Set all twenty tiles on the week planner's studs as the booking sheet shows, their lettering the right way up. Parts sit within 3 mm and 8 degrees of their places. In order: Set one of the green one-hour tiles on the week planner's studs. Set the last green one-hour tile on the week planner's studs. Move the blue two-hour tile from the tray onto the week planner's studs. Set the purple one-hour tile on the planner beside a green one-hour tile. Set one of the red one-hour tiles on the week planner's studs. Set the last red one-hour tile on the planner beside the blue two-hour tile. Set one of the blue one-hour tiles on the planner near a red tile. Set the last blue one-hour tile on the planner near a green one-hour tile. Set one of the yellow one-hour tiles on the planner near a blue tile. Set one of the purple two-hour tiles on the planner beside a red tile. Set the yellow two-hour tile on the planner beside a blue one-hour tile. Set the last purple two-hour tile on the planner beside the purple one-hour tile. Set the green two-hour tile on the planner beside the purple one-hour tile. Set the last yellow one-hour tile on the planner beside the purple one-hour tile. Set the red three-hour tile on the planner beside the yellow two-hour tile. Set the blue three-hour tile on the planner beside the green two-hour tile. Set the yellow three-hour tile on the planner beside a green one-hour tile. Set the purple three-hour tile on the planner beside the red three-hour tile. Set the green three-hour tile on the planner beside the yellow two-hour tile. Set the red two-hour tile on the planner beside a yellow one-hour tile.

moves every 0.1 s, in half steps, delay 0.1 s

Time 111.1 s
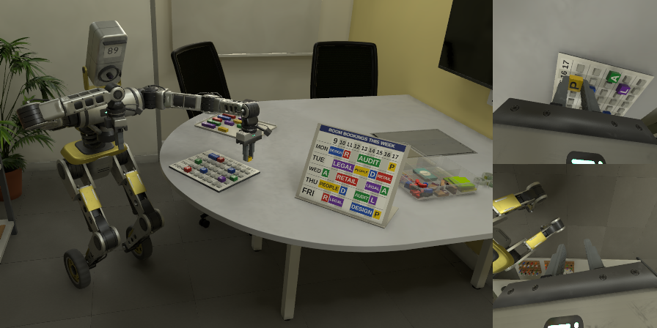C526 R385684654500600500548500413035e325641615 L510708683500600500433500426023e466667739

L500530498
L500516500
hold
hold
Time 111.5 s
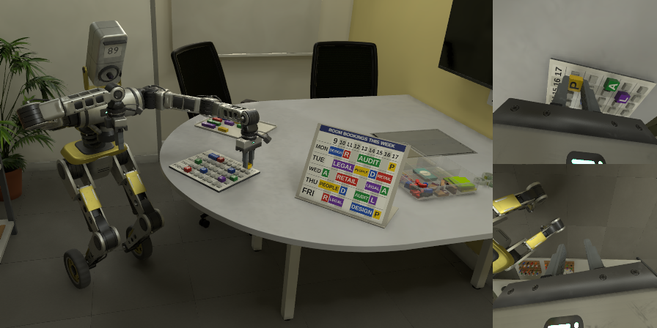C526 R385684655500600500549500413035e325641615 L510714681500600500433500426023e466669737

hold
L500512502
L500524502
L500530500
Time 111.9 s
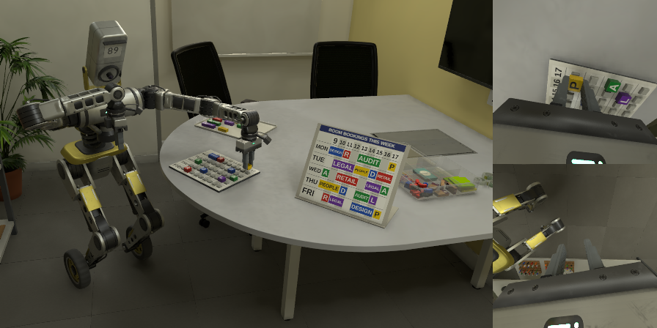C526 R385684654500600500548500413035e325641615 L510716681500600500433500426023e466670737

L500526500
L500520500
L500514500
L500508500
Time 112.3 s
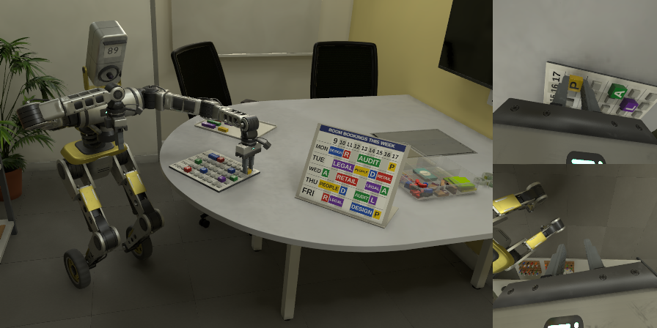C526 R385684654500600500548500413035e325641615 L510721681500600500433500426023e466673738

hold
hold
L500504500500500500510
hold
hold
